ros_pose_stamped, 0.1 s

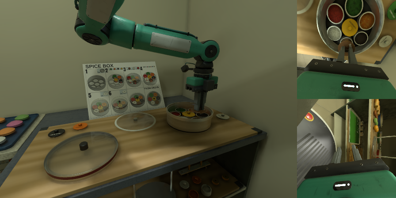R 51 96 519, 22 81 -55, 29 48 83, 34. L 477 224 926, 0 1 -100, 66 -75 0, 13. Base. Camera -72 239 1127, 89 32 -31, 34 -94 -2
right_pose: {position: {x: 0.0515, y: 0.0961, z: 0.5194}, orientation: {x: 0.181, y: 0.861, z: 0.475, w: 0.026}}
right_gripper: {position: 0.0344}
left_pose: {position: {x: 0.4767, y: 0.2239, z: 0.9260}, orientation: {x: -0.937, y: -0.351, z: -0.002, w: 0.003}}
left_gripper: {position: 0.0125}
base: {forward: 0.0000, left: 0.0000, turn_left: 0.000}

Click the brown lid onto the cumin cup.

right_pose: {position: {x: 0.0517, y: 0.0961, z: 0.5193}, orientation: {x: 0.181, y: 0.861, z: 0.475, w: 0.026}}
left_pose: {position: {x: 0.4769, y: 0.2241, z: 0.9261}, orientation: {x: -0.937, y: -0.351, z: -0.002, w: 0.003}}
left_gripper: {position: 0.0000}
